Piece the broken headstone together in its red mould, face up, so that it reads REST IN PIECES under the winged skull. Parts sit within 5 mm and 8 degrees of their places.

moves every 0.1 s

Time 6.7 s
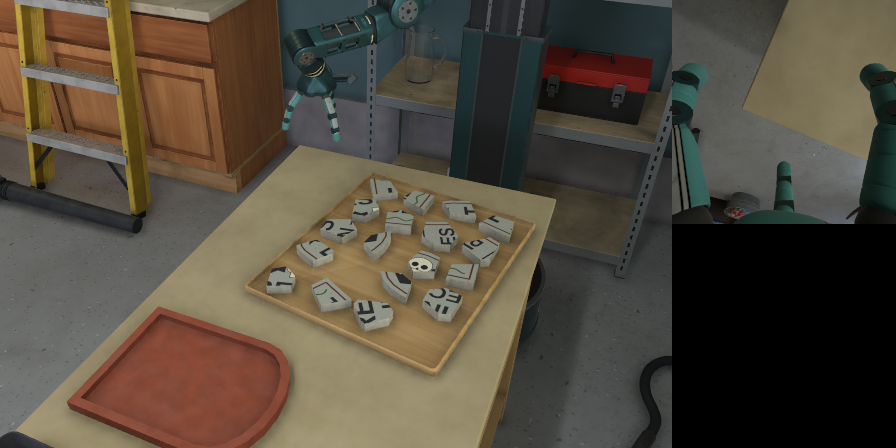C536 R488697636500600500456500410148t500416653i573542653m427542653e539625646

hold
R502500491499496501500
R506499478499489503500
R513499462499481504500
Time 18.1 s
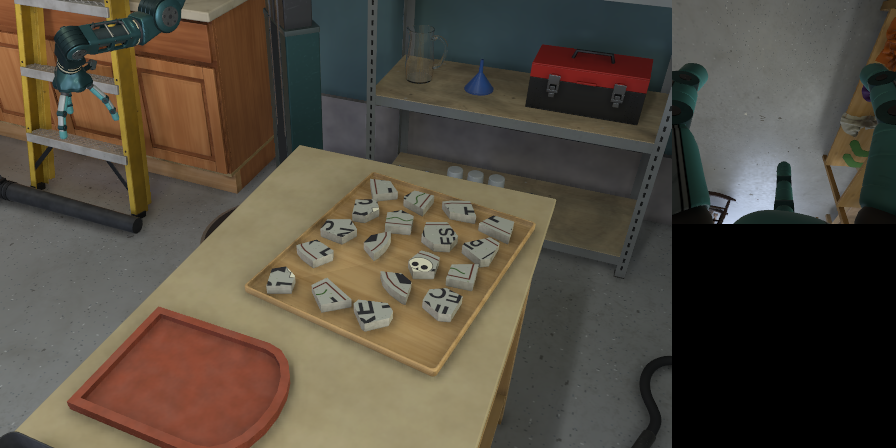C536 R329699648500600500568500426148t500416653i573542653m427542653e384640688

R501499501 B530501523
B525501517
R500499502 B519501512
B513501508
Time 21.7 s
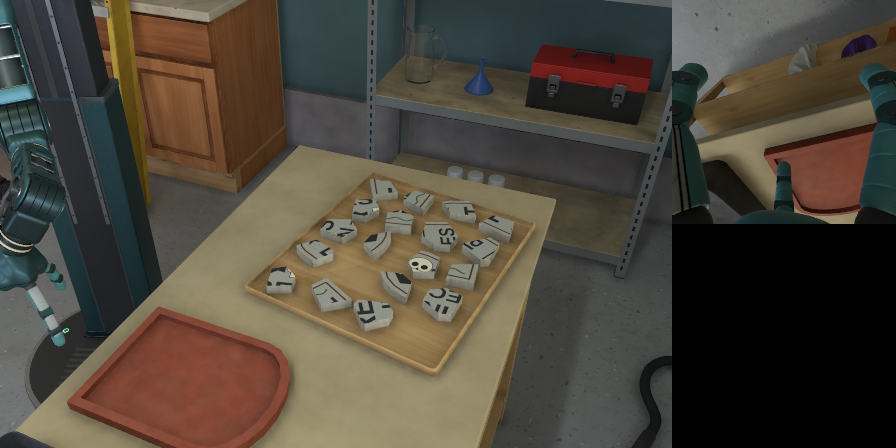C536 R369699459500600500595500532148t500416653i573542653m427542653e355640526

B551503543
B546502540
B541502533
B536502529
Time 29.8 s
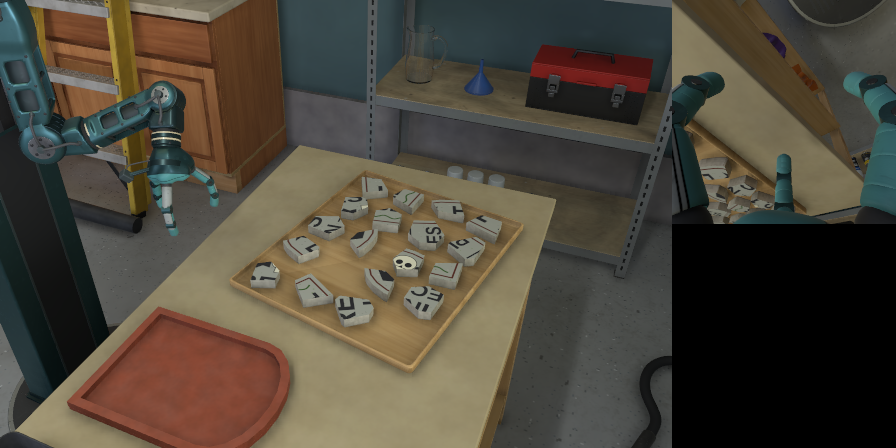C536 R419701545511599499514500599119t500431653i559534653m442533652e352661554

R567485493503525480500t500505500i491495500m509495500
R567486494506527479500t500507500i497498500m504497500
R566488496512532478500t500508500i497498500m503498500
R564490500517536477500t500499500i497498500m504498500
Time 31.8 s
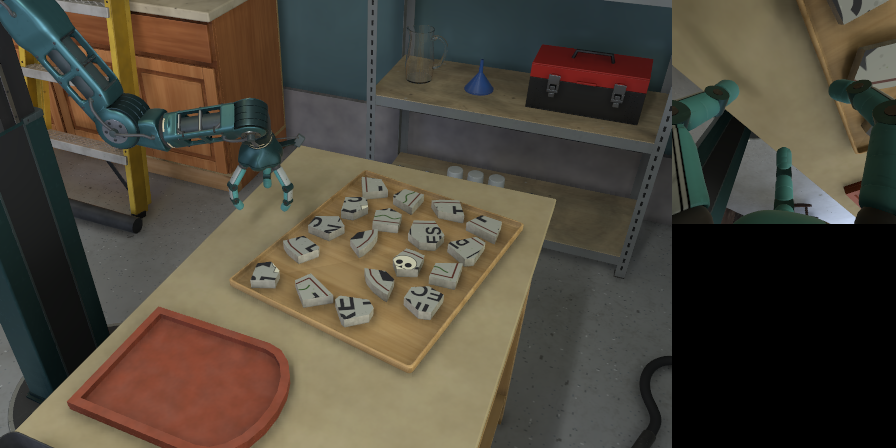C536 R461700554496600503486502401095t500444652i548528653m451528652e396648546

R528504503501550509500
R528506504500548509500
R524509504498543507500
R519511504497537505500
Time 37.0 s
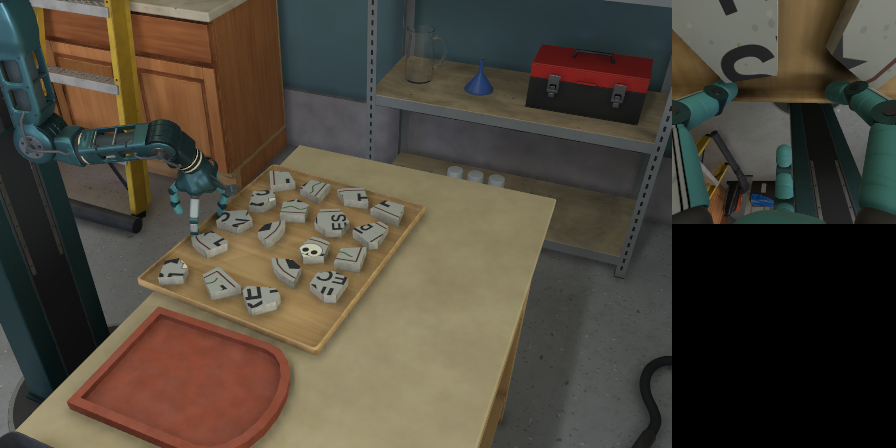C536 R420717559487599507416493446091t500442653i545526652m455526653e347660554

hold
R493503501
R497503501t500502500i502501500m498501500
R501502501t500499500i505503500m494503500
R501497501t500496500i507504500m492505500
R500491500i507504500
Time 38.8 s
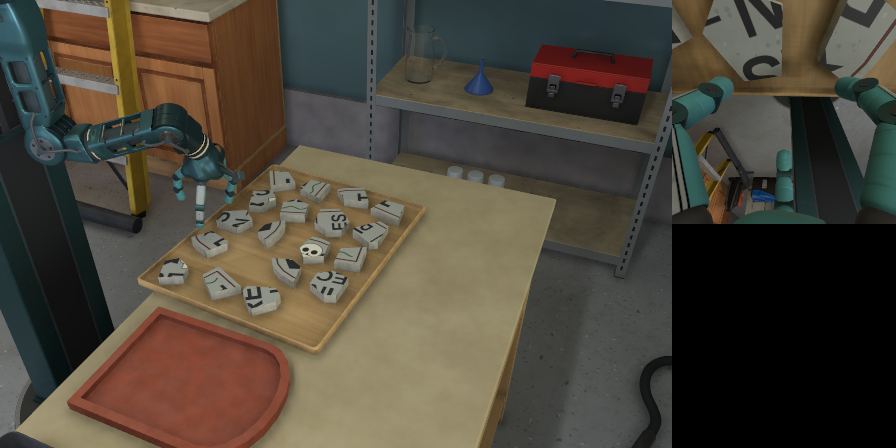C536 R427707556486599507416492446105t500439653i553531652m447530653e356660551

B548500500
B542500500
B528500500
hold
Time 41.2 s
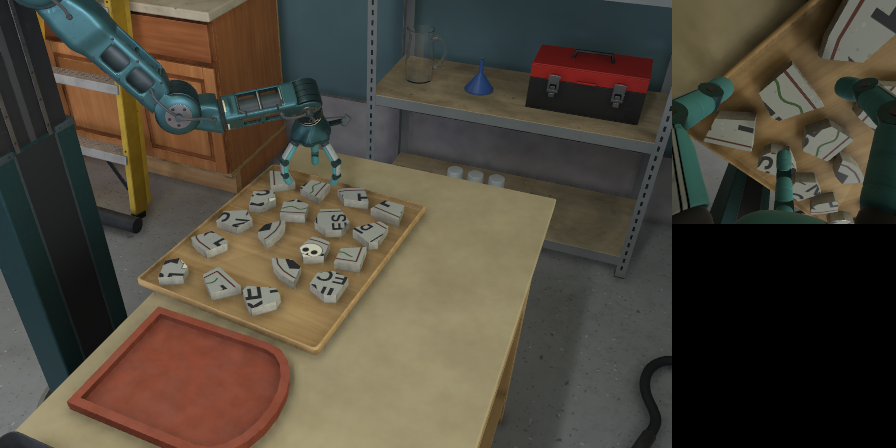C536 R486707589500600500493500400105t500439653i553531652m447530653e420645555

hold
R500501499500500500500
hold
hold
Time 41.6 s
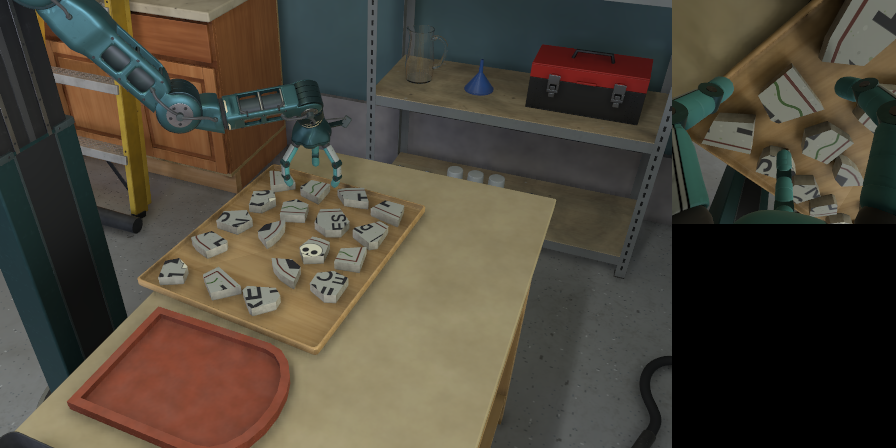C536 R486707589500600500493500400105t500439653i553531652m447530653e421645555

R501506499t500503500i497498500m502499500
R502513498t500508500i492496500m507496500
R501515498t500511500i489494500m510494500
R501513499t500509500i489494500m510494500
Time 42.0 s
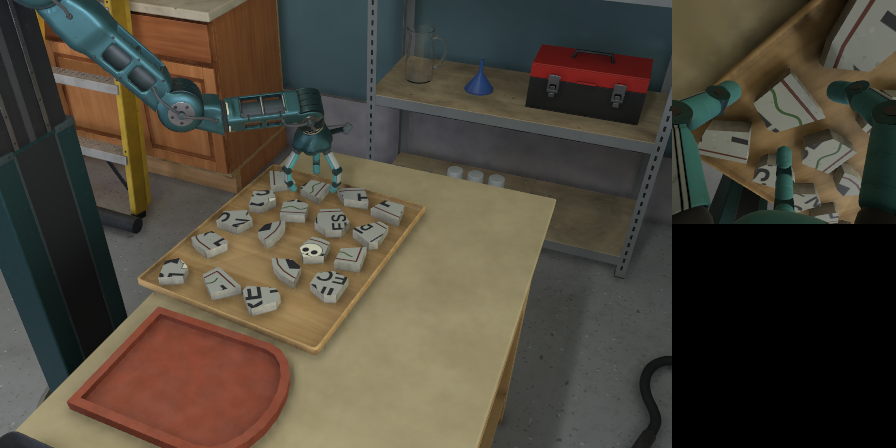C536 R486712588500600500493500400087t500448653i545526652m455526653e422644555

R500511500t500506500i490494500m510494500
R500508500t500505500i496498500m504498500
R499504500t500504500i496498500m504497500
R500501500t500505500
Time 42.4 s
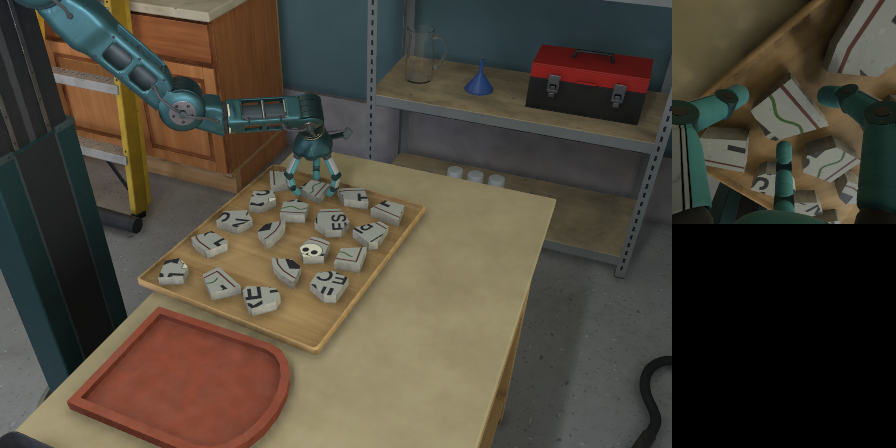C536 R486715588500600500493500400073t500454653i538522652m462522653e422644555

Rt500502500i497498500m503498500
Rt500509499i489494498m511494498
Rt500505500i497498500m503498500
Rt500505500i496498500m504498500
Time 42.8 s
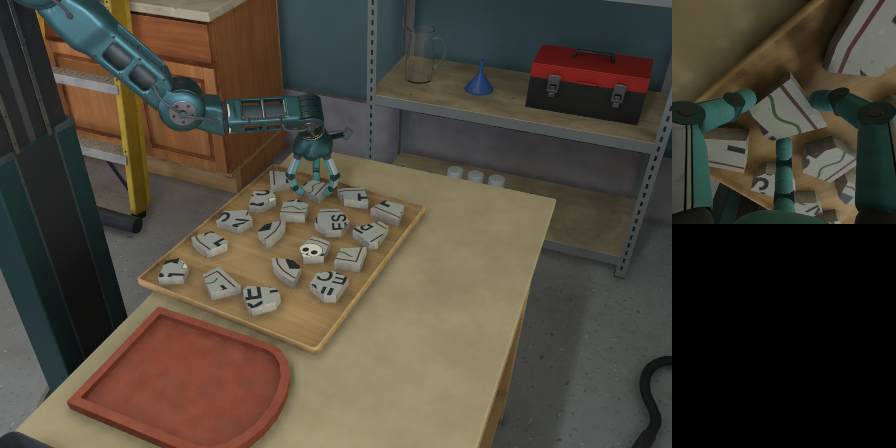C536 R486715588500600500493500400059t500461652i532518652m468519652e422644555

Rt500504500i502501501m499501501
Rt500505500
Rt500501500i499499500m501499500
Rt500504499i493496498m508495498
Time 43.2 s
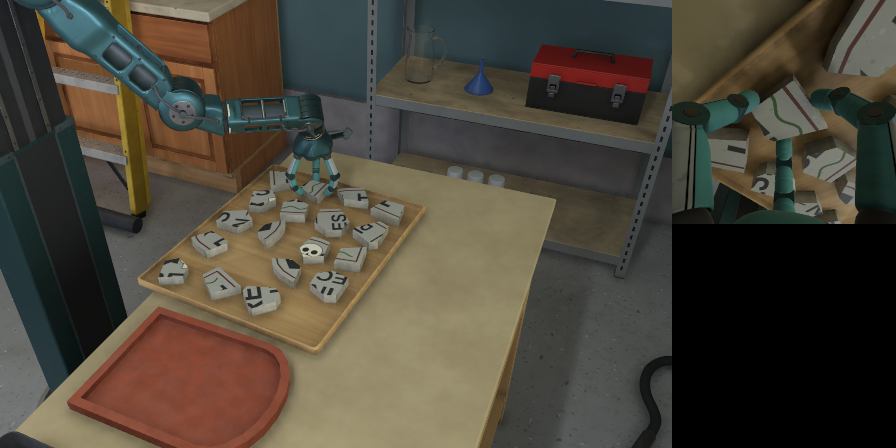C536 R486715588500600500493500400057t500464653i532519652m467519653e422644555

Rt500508497i487493496m514492495
Rt500510497i486492496m515491495
R500497500t500510497
R500483498500499500500i488493496
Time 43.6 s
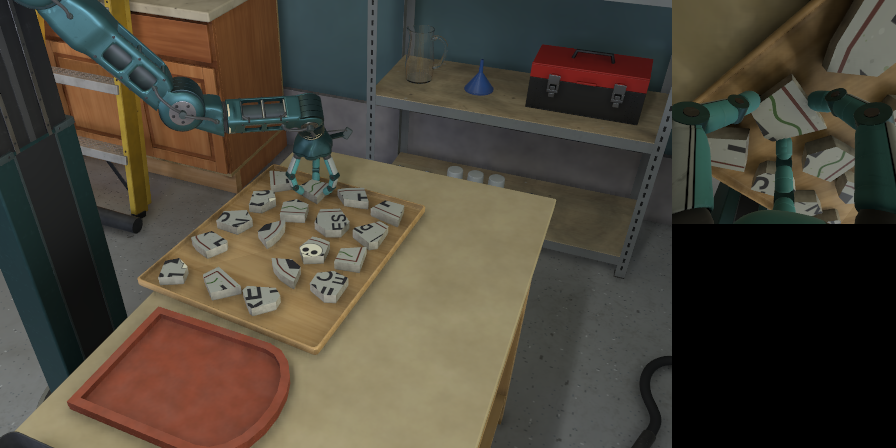C536 R486714588500600500493500400053t500465652i530517652m469518652e422644555

R501468493500496500500
R504465473500486500500
R507472451500476500500
R507483435500468500500
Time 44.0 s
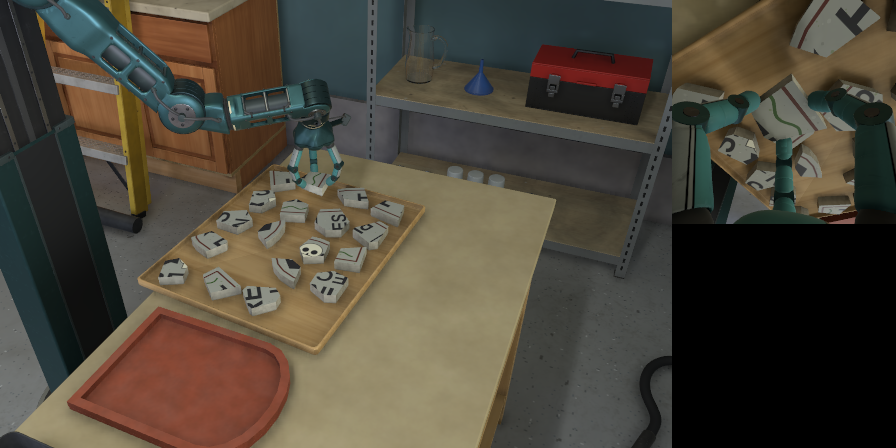C536 R488701575501600500517500401053t500465652i530517652m469518652e424643551

R506492430500465500500
R510496431499468496500
R517495435497472491500
R524493436494474486500
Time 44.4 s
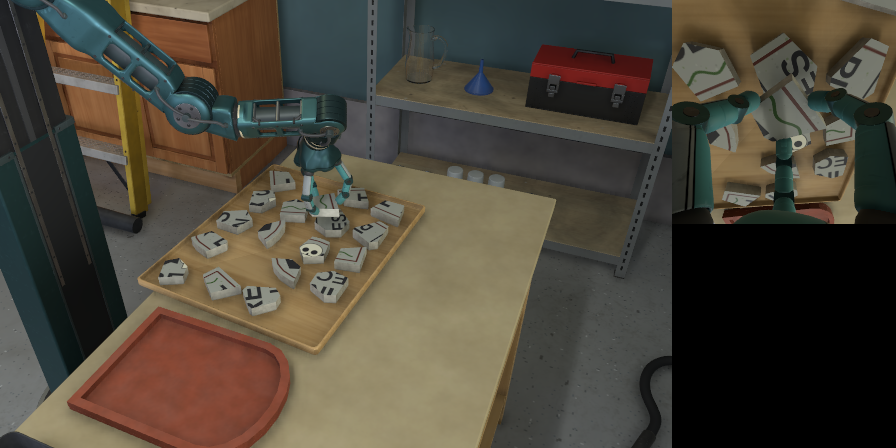C536 R494699546510599499557493418053t500465652i530517652m469518652e432637539

R528491437491475483500
R525491434488472482500
R517493432485468484500
R505494431481464489500
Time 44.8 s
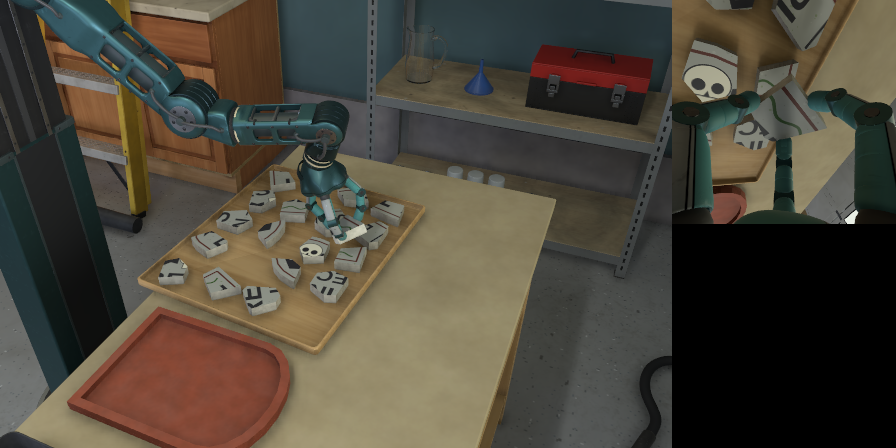C536 R503696519535593492581466452053t500465652i530517652m469518652e433634530

R492496432479460495500m513491495
R477499435479458502500i488492496m513491496
R465501440480460509500i489492496m513491496
R454503448484464514500i489492496m513491496
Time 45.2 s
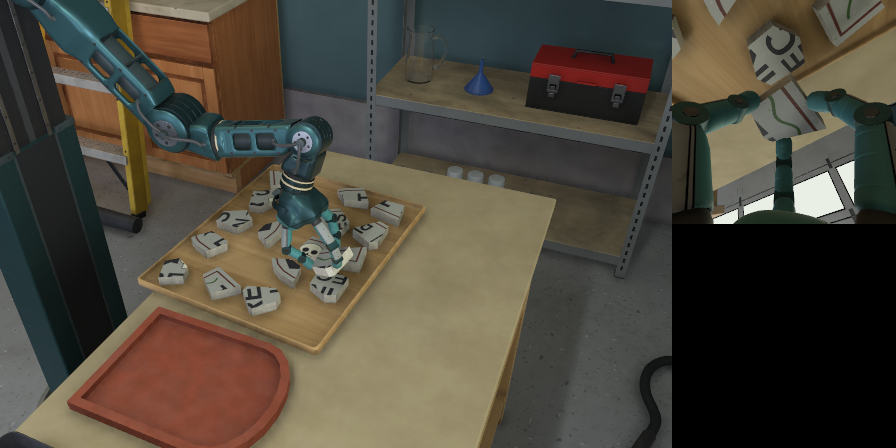C536 R493695492536592489593465515052t500465652i528516651m469518652e427638524

R445505456488467518500i489493496m513491495
R439507466493472519500i492494497m514490495
R435507473497476519500i492494497m514490495
R432508481501480518500i492494497m513490495
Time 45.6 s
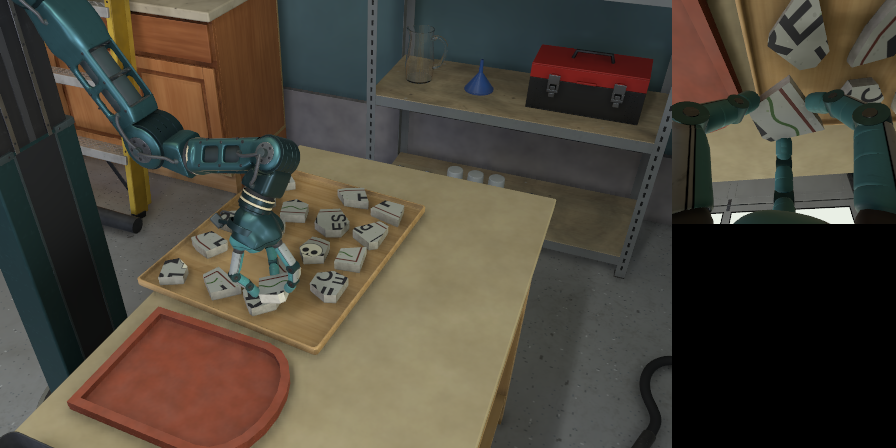C536 R466698479515599493585491552052t500465652i528516651m469518652e416646522

R431508486504481516500i492494497m513489495
R433506483504476512500i493494497m513489495
R436504477503469508500i493494497m513489495
R437502472501463504500i493494498m513489495
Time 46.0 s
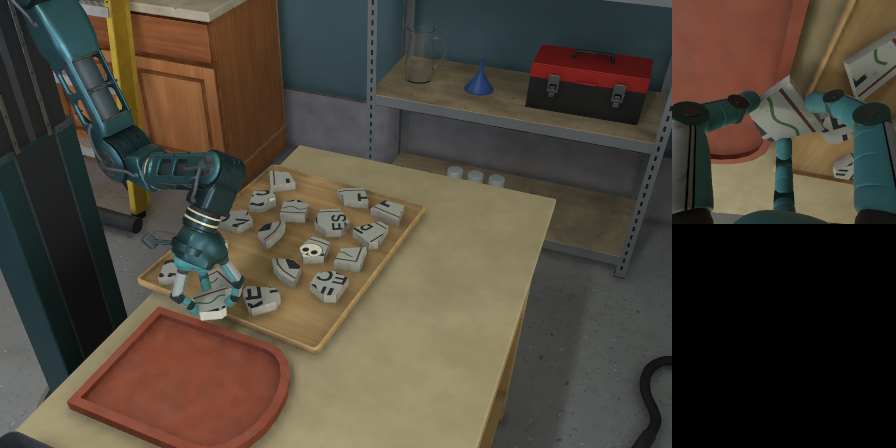C536 R439700471501600501560499580052t500465652i528516651m469518652e400654524

R438502471500459502500i493494498m513488495
R444505476499462501500i493494498m513488495
R453509482498468500500i492494497m512488495
R467514489499477500500i492494497m512488495
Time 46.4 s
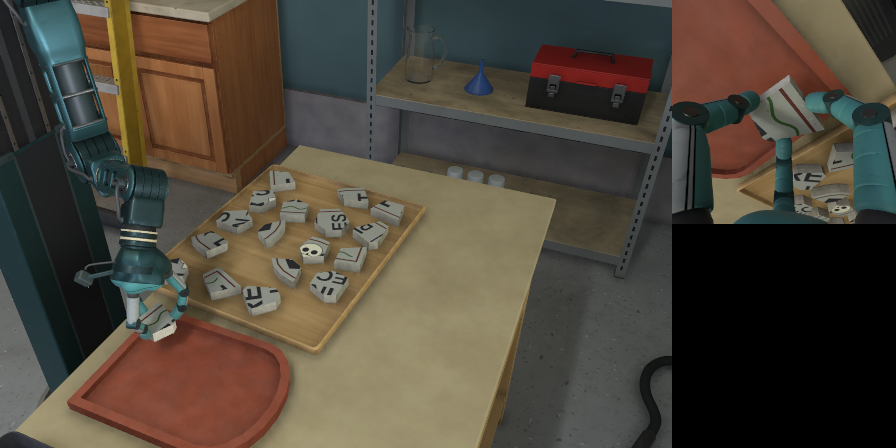C536 R417703461501600500514500599052t500465652i528516651m469518652e383659530

R480517494499486500500i493494497m512488495
R492513498499493500500i493494497m512488495
Ri493494498m512487495
R500500500500500500500t500510497i493495498m512487495
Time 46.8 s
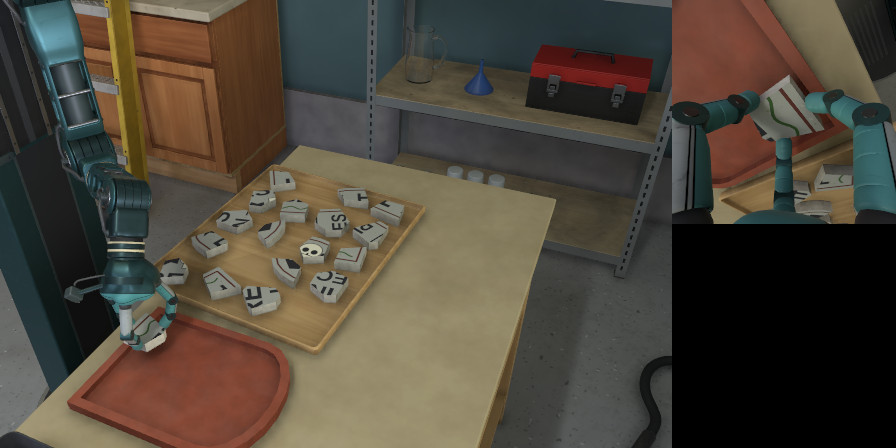C536 R413707460501600500505500600052t500465652i528516652m469518652e379660533

Ri493495498m512487495
Rt500511497i493495498m512487495
R499500500500499500500i494495498m512487495
R499501500500498499500i494495498m512487495
R499502500500497498500i494495498m512487495
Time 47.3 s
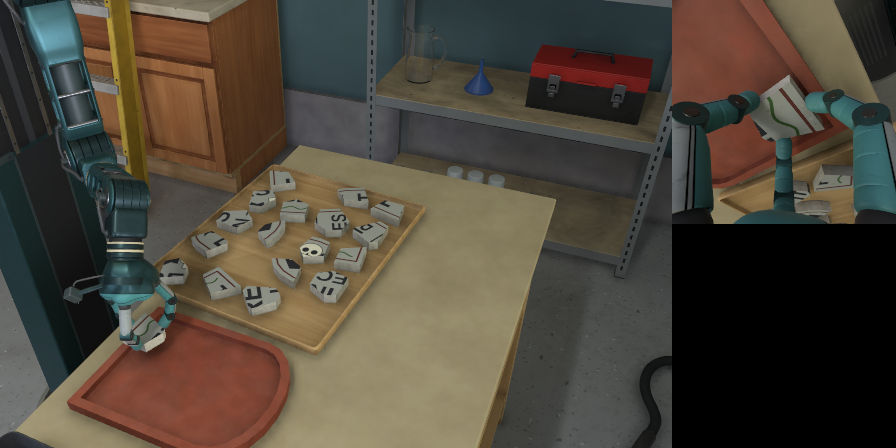C536 R413707460501600500504500600052t500465652i528516652m469518652e379660533

R499502500500497498500i494495498m512487495
R499503500i494495498m512487495
R499505500i494495498m512487495
R500507500i494495498m512486495
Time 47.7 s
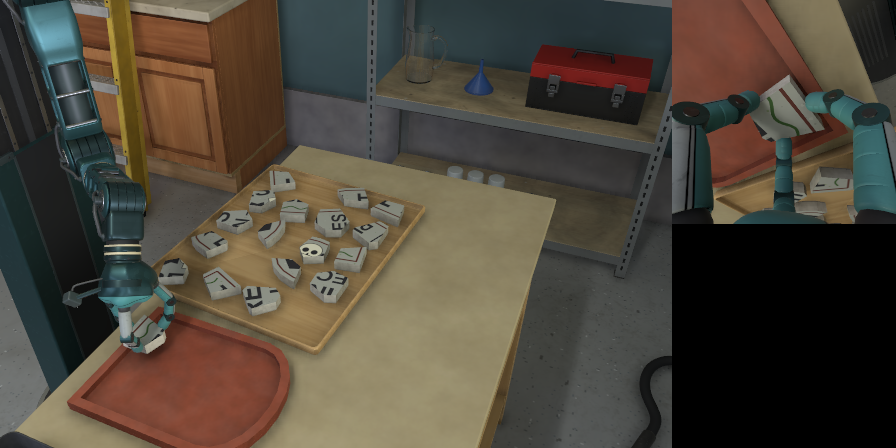C536 R413709460503600500501500600052t500465652i528516652m469518652e378660534

R500508500i494495498m512486495
R500509501i495495498m512486495
R500510501i495495498m511486495
R500508500i495495498m511486495
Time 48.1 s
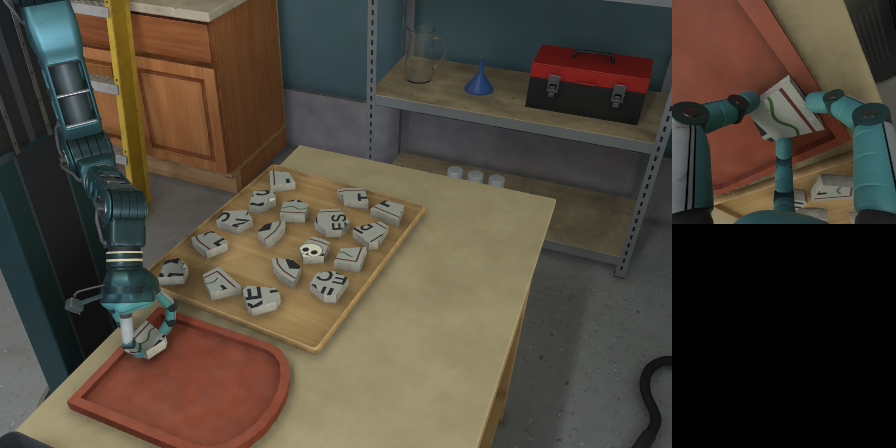C536 R413713461503600500501500600052t500465652i528516652m469518652e378660535

R500506500i495495498m511486495
Ri495495498m512486495
Ri495495498m512486495
Ri495495498m511486495
Ri495495498m511486495
Rt500508498i497497499m509491497
Rt500503499i499499500m503496499
R499499500t500499500i501500500m499500500
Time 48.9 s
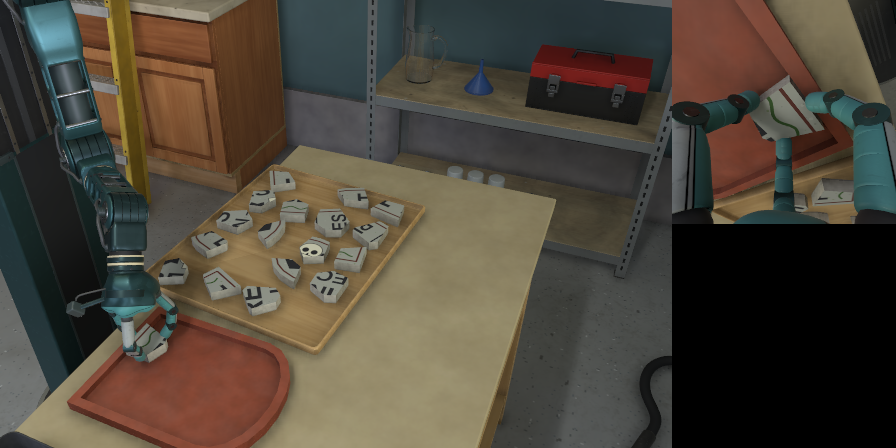C536 R413714460503600500501500600053t500465652i528516651m468518652e378660535

Rt500499500i501501500
R500496500t500498500i502501500m499501500
R504483502t500498500i502501500m498501500
R510470505500499500500t500495500i506504500m496502500
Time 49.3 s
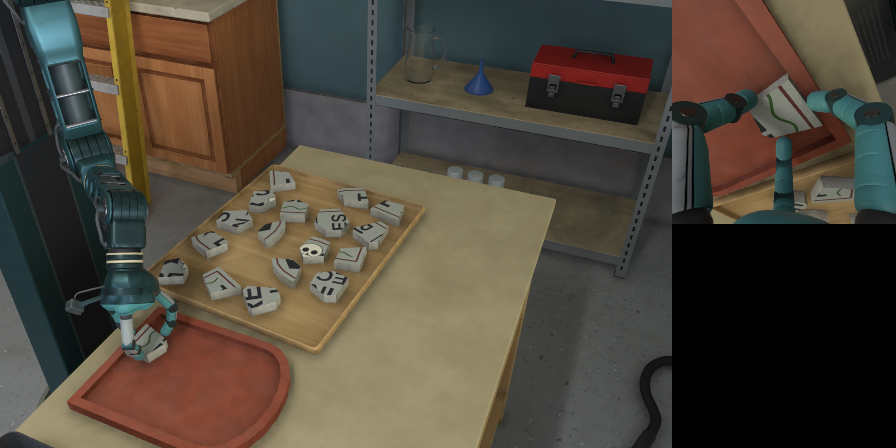C536 R413711461503600500501500600057t500462652i530517652m466519653e378660535

R525468514500497501500
R541474524500495501500i505503501
R551485534500494501500
R553493541501494501500
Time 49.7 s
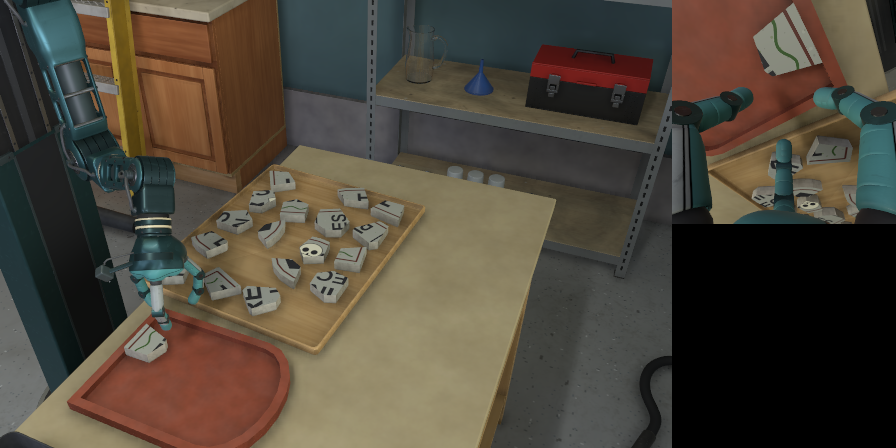C536 R428701470501600500495501600067t500458652i536521652m463521652e382660534

R550498547501494501500
R546500550500494501500
R541500553500493501500
R538500556501493500500
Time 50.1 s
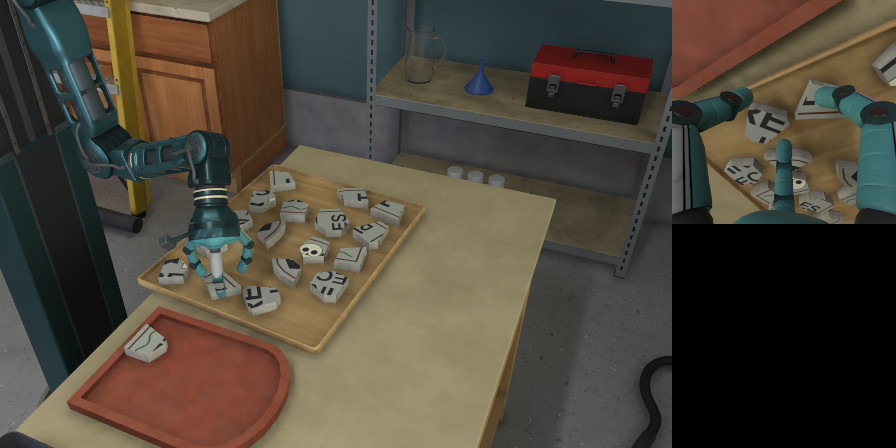C536 R447700491499600499486501599068t500458652i536521653m463521652e388659536

R533500559501493499500
R529500562501494499500
R524500564501494500500
R519500565501493500500
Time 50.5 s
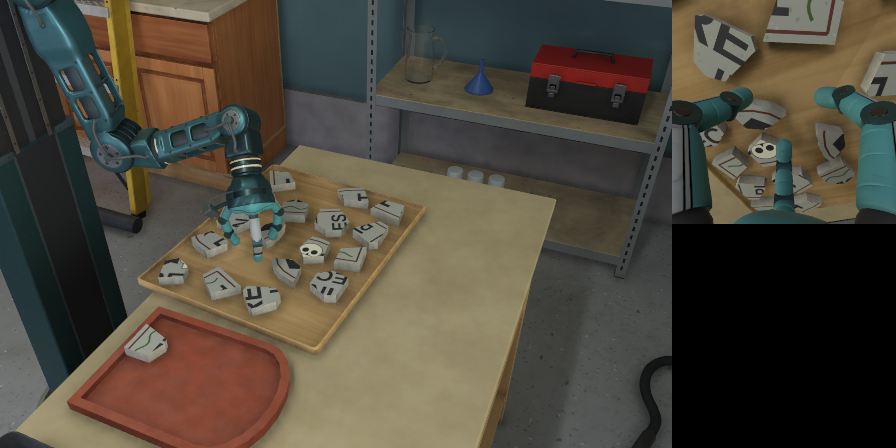C536 R460700516500600499477501597068t500458652i536521653m463521652e392658541

R513500566501493500500
R508500567501493500500
R503500568501493500500
R498501568501494500500
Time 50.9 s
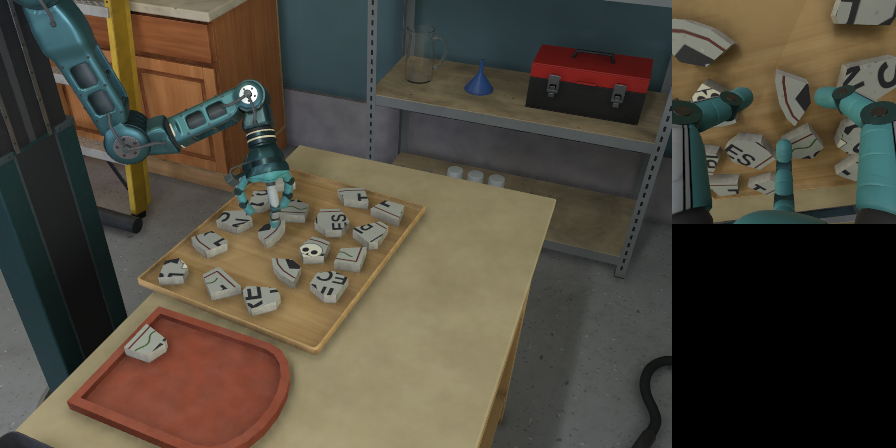C536 R464700544500600499467501594068t500458652i536521653m463521652e395657548

R492501566501494500500
R488503562501494500500
R486508554501494500500
R487513543501495500500
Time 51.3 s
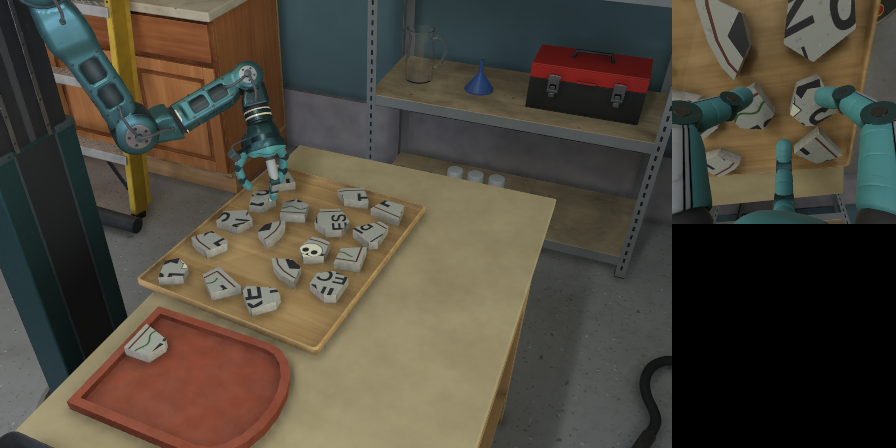C536 R459702570500600499459501591068t500458652i536521653m463521652e395657556

R490515528
R494515516501498501500
R497509506
R499503502501500500500
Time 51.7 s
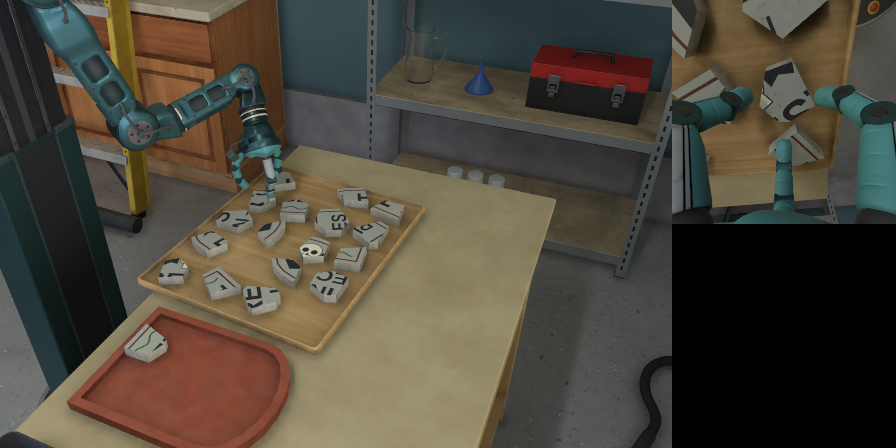C536 R456707579500600499456501590068t500458652i536521653m463521652e395656558

hold
hold
R500506499
R500512499
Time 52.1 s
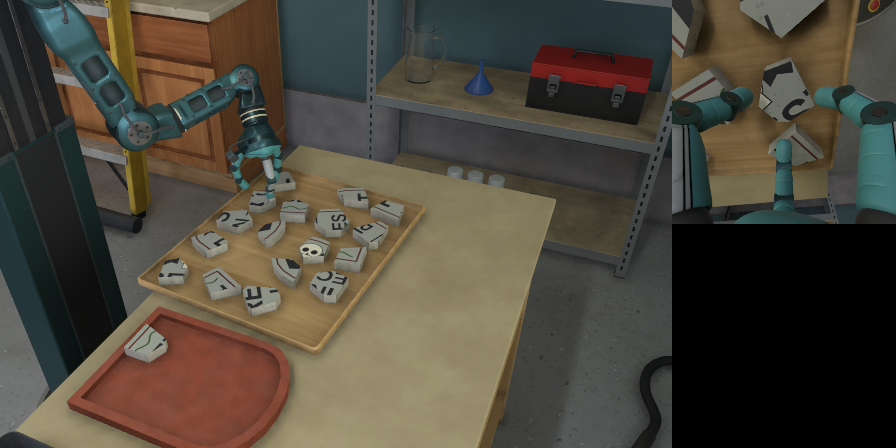C536 R456708579500600500456500590068t500458652i536521653m463521652e394656558

R500515499
R500513500
R500511500
R500508500
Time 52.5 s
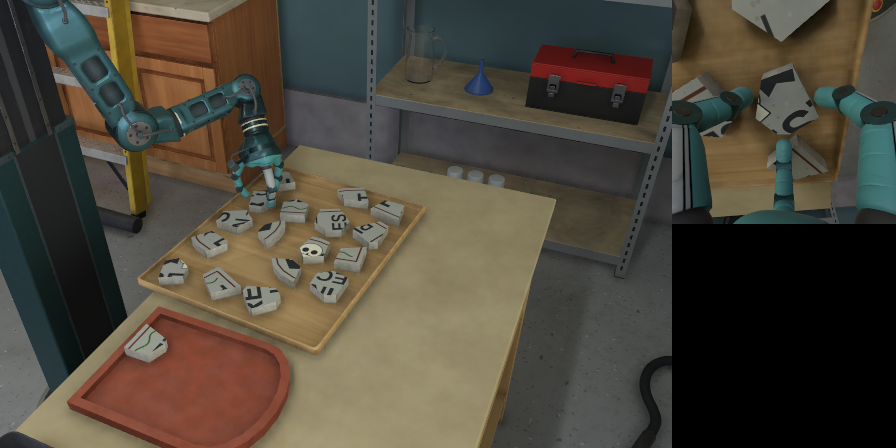C536 R456714579500600500456500590068t500458652i536521653m463521652e394657558

R500504500
hold
hold
Rt500502500i497498500m502499500
Rt500504500i495497500m504497500
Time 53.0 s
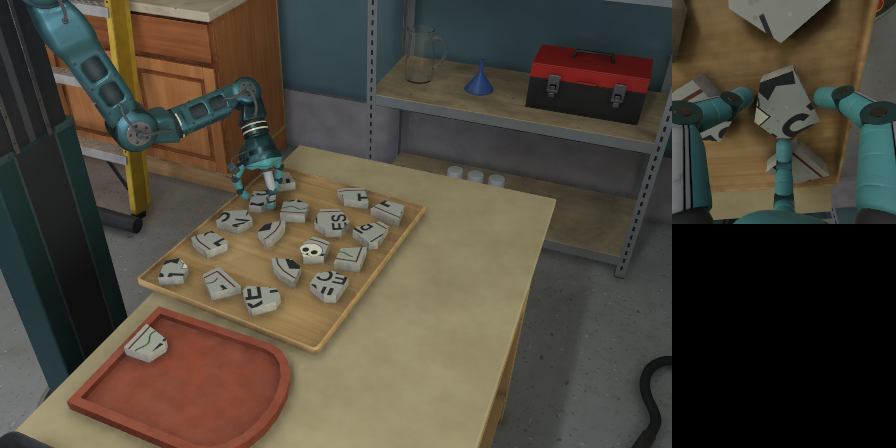C536 R456715579500600500456500590065t500459652i535520653m464521653e394657558

Rt500504500
Rt500504500i495497500m504497500
Rt500504500i495497500m504497500
Rt500501500i499500500m504497500
Rt500502500i496498499m503498499
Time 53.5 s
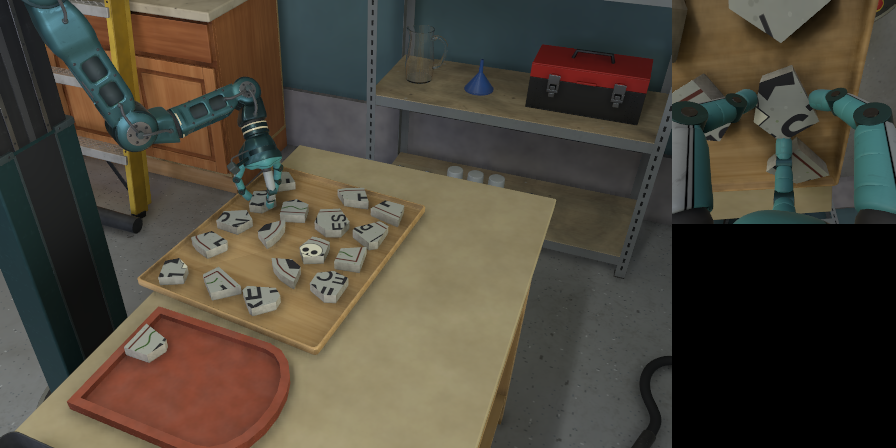C536 R456715579500600500456500590057t500462652i531518653m468518653e394657557

Rt500506498i491495496m508495497
Rt500511497i485491494m513493495
Rt500511497i485491495m514492496
R500497500m513492496
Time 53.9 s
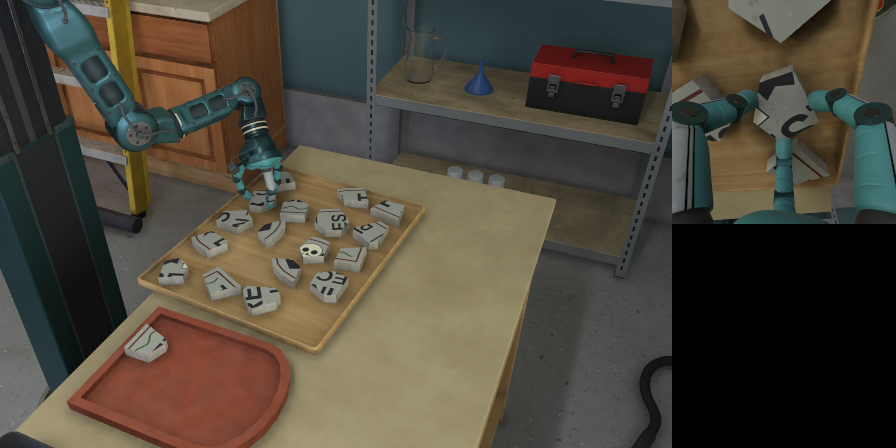C536 R456715579500600500456500590054t500464652i530517652m469518652e394657557

R501482499500501500500
R504467496500505500500
R519464487502518497500
R535471477503531494500
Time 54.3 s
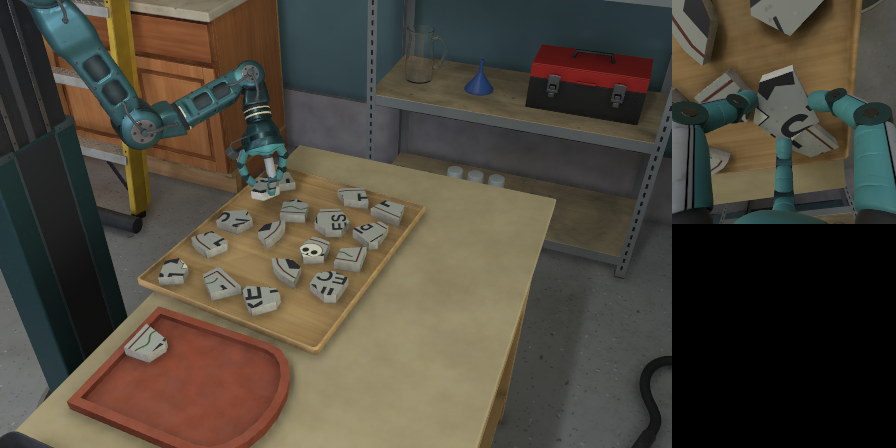C536 R461703575503600502473499596054t500464652i530517652m469518652e397656558

R550480469505537490500
R556486465506538488500
R556491459508540487500
R553493454510543486500
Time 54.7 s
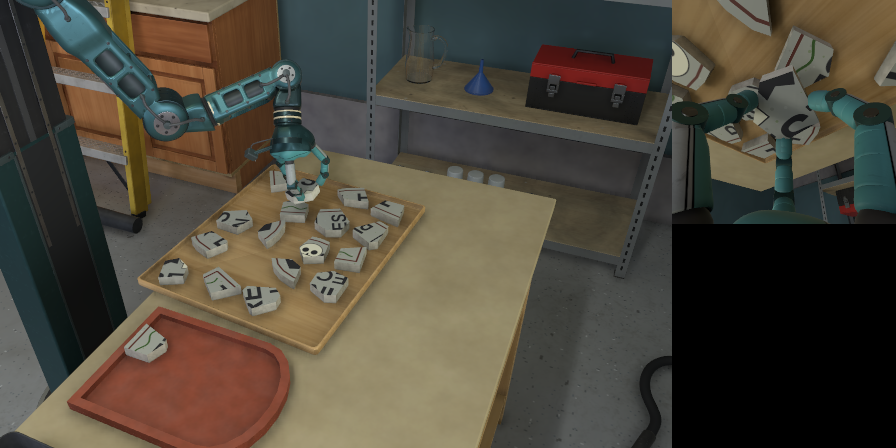C536 R485698560522597505528489595054t500464652i530517652m469518652e412650556

R547494450512546486500
R541494449514547487500
R534495449515548489500
R527495450516549491500
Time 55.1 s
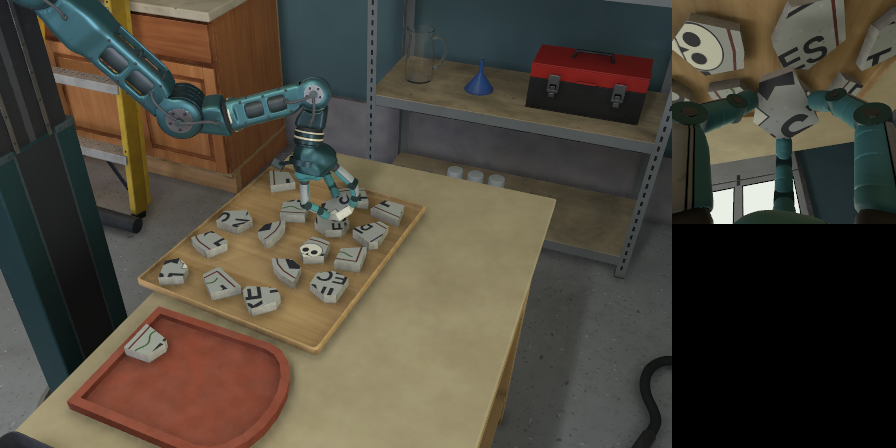C536 R502695538541591502577464552054t500464652i530517652m469518652e425643546

R518497451516549494500
R510498452516549496500
R501500452516549499500
R494501451516550501500
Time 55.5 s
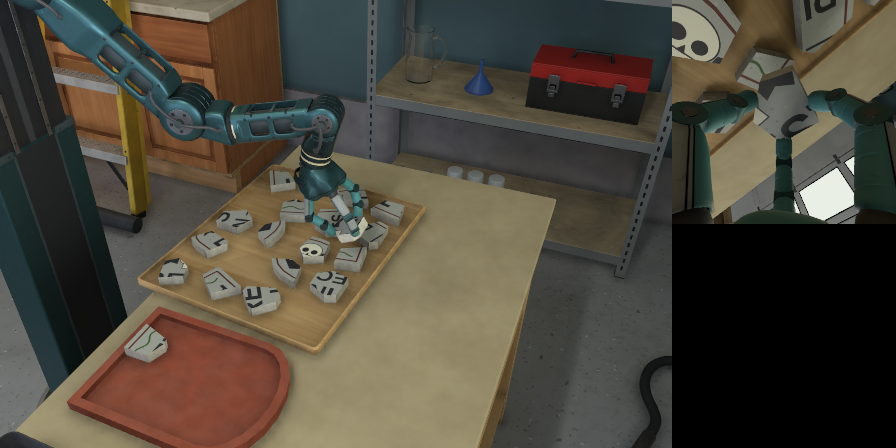C536 R505695518543590492588456480054t500464652i530517652m469518652e431637533

R486502451516550505500
R478504451516549508500
R469505452515548510500
R461507452515547513500
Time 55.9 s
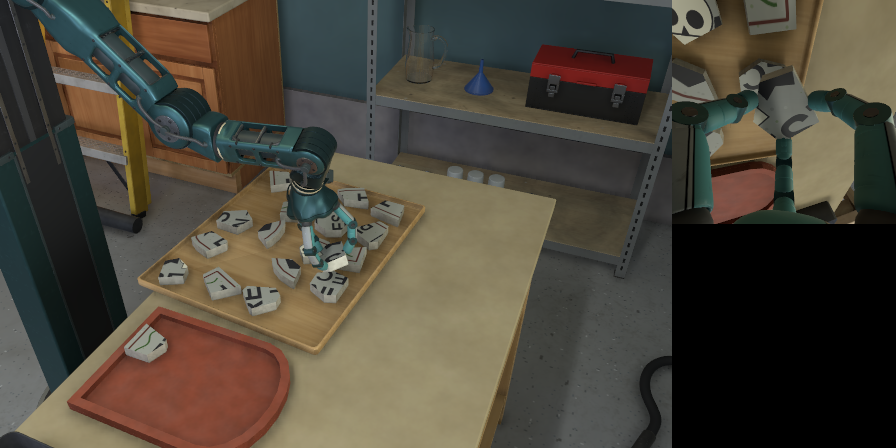C536 R494697497524596488554477419054t500464652i530517652m469518652e431633519

R453508455515546516500t500511497i487491495
R449508456515546517500i487491495
R458506454511547511500i487491495
R471503449505549505500i487491495
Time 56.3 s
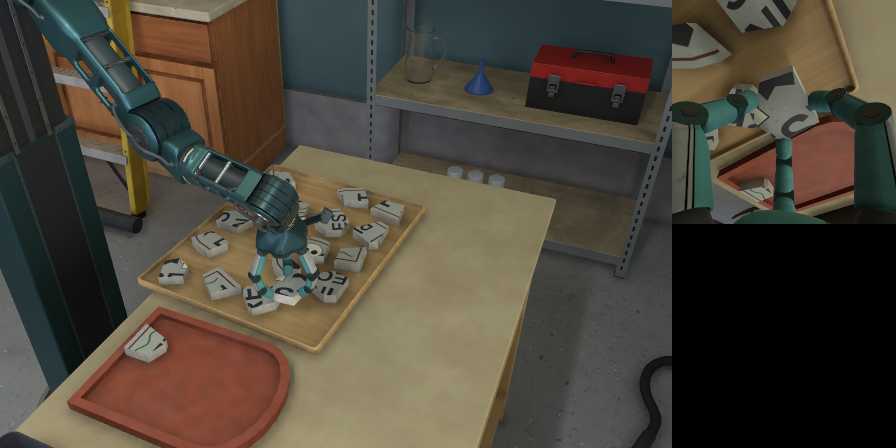C536 R475700478501600500492500400054t500464652i530517652m469518652e424631504

R477501446502551502500i487491495
R478500444500552501500i487490495
R477500444499552500500i487490495
R475500445499552500500i487490495
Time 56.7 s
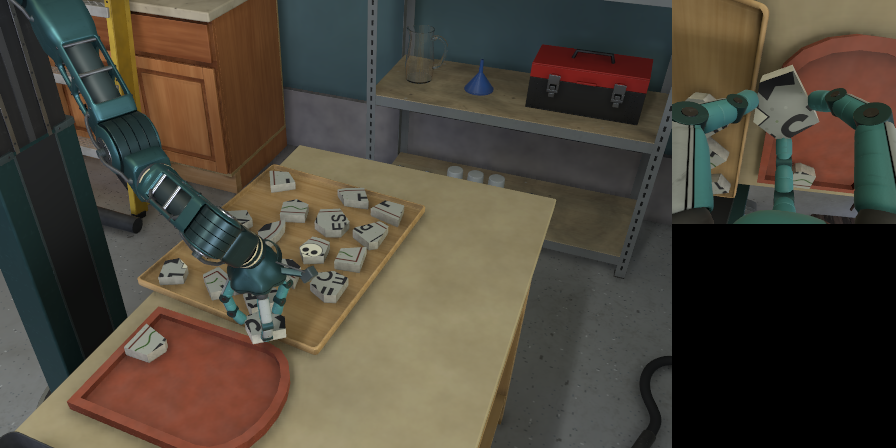C536 R466700455499600501426500433054t500464652i530517652m469518652e414632494

R472501447499551500500i487490495
R470502449499549500500i487490495
R471505455499544500500i487490496
R474508462499537500500i487490496
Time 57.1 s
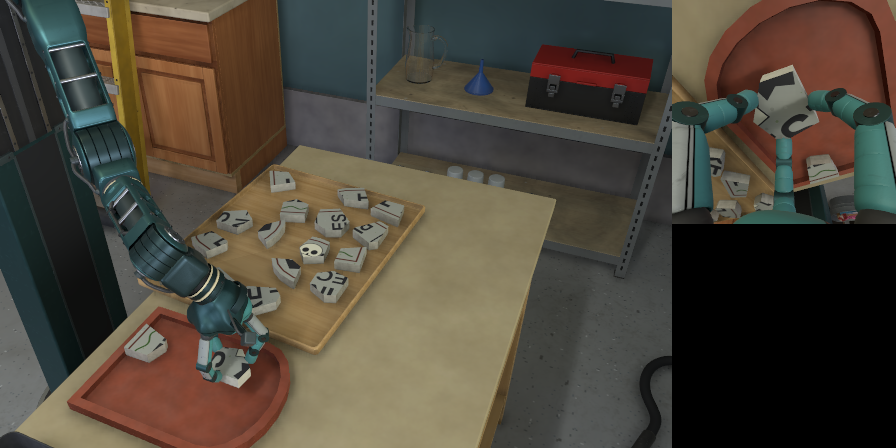C536 R454702435500600501400500495054t500464652i530517652m469518652e404634490

R481514474499526500500i487490495
R488516484499517500500i487490495
R494511493499508501500i487490495
R498504498i487490495
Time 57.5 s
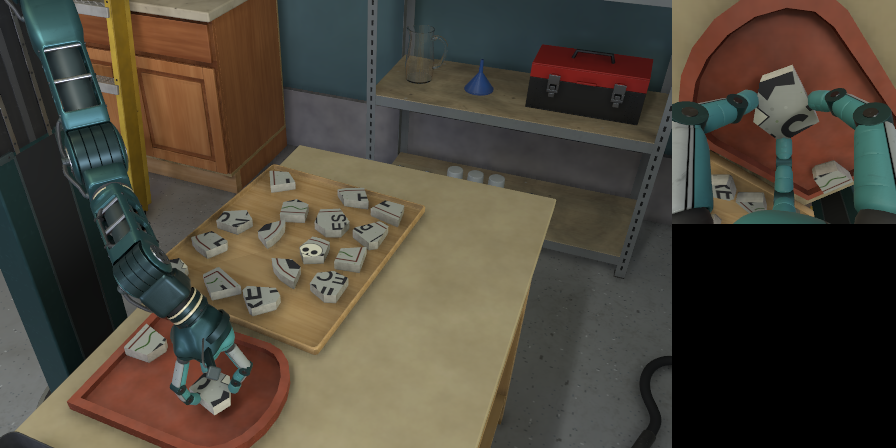C536 R449707429500600501401500517054t500464652i530517652m469518652e402634488

Ri487490495
Ri487490495
Ri487490495
R499501500499499499500i487490495
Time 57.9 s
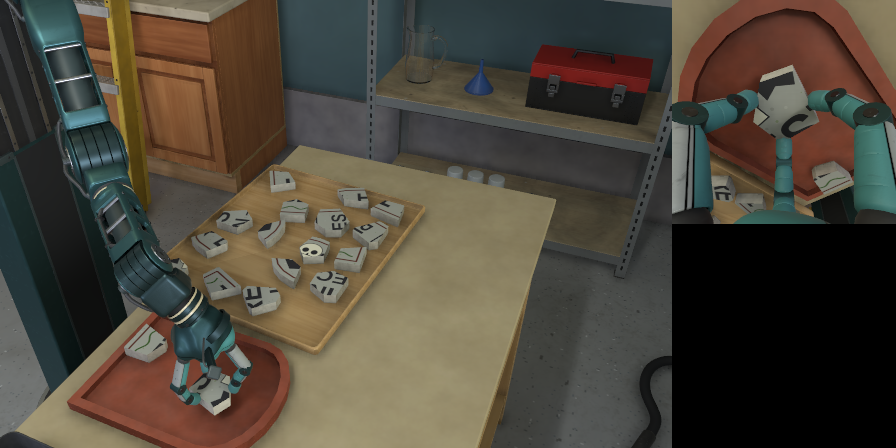C536 R449707429500600500401500516054t500464652i530517652m469518652e402634488

R499503500i487490495m513492496
R499505501i487490495m513492496
R499505501i487490495m513492496
R500506500i487490495m513492496
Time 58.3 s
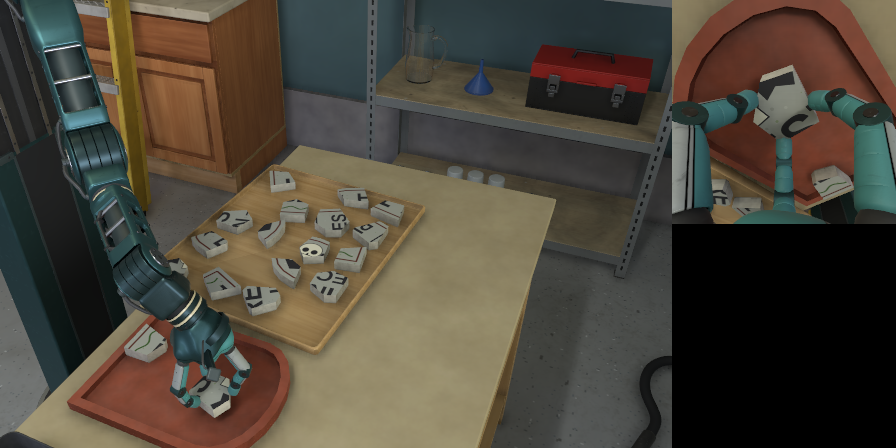C536 R448709429500600500401500516054t500464652i530517652m469518652e401635488

R500507500i487490495m513492496
R500510500i487490495m513492496
R500511500i487490495m513492496
R500508500i487490495m513492496
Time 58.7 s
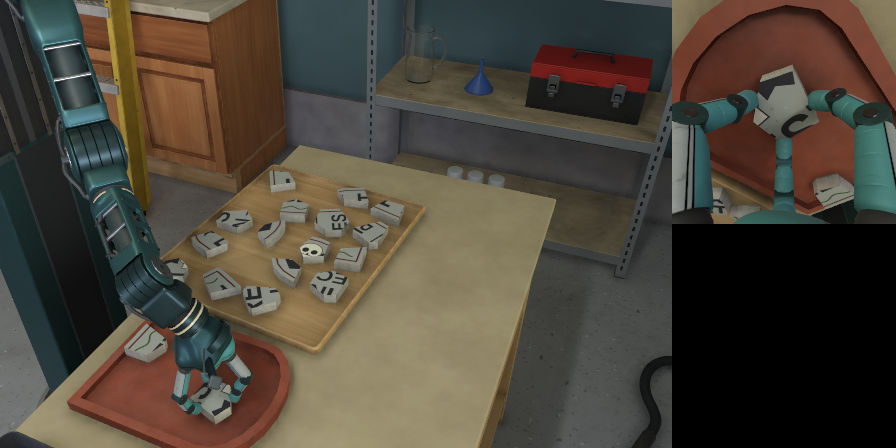C536 R448713429500600500401500516054t500464652i530517652m469518652e402632487

R500505500i487490495m513492496
Ri487490495m513492496
R500501500i487489495m513492496
Ri487489495m513492496
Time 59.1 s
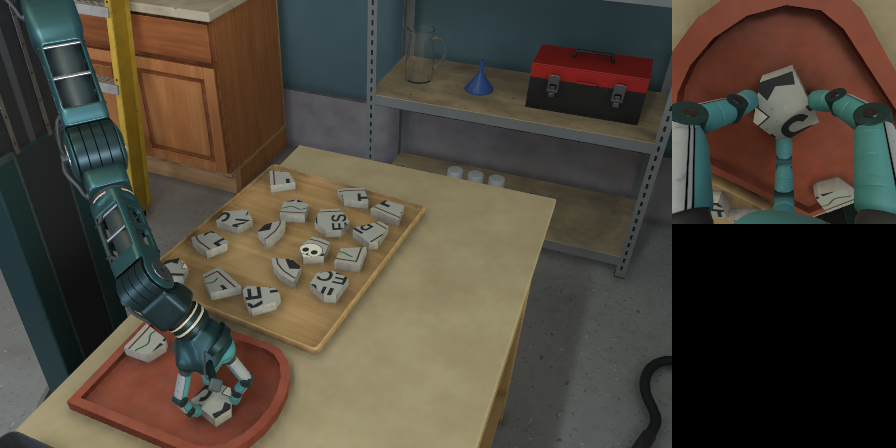C536 R448714429500600499401501516054t500464652i530517652m469518652e403631486

Ri487489495m513492496
Ri487489495m513492496
Ri487489495m513492496
Rt500506499i493495498m506496498
Rt500499500i499500500m501500500
R500499500i501500500m499500500
Rt500498500i501501500m499501500
R500491501t500498500i502501500m498501500
R501479502500499499500t500498500i502501500m498501500
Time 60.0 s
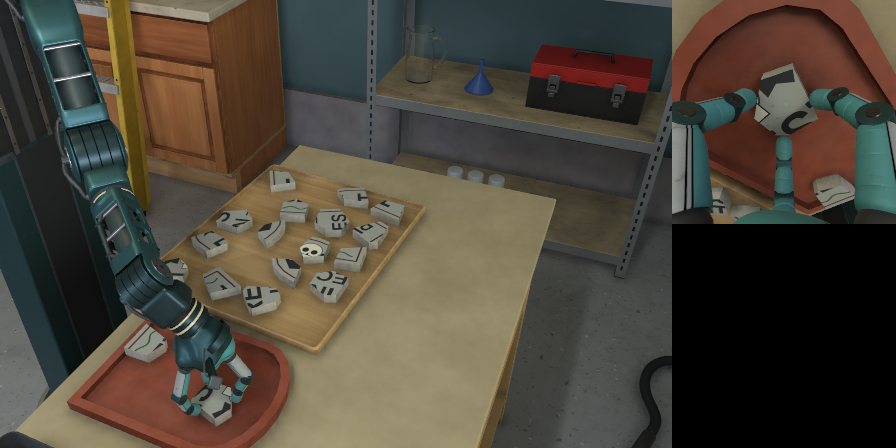C536 R448712429501600500401501515060t500461652i532519653m467519652e402632487

R503470514500492500500t500496500i505503500m496503500
R507469533500481501500
R511476550500471501500
R513487560500464501500
